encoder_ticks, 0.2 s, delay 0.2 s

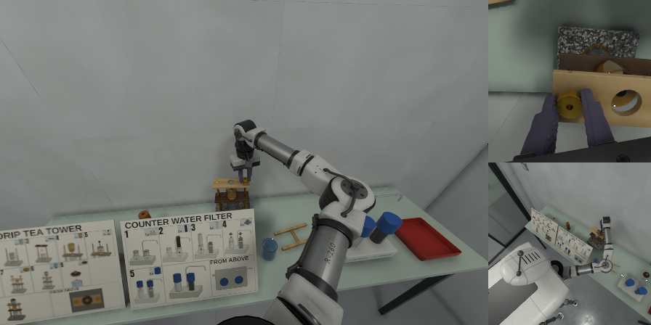R joints 44 97 -83 89 -84 98 -156, 793 11 246, 0 0 -100, -38 92 0, 25. Torso joints 673. Base. Camera 258 2 702, 82 2 -57, 2 -100 0
2547,3147,1108,3065,1096,3158,272,25,673,0,0,2048

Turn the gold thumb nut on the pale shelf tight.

2546,3152,1105,3060,1102,3156,498,0,671,0,0,2048
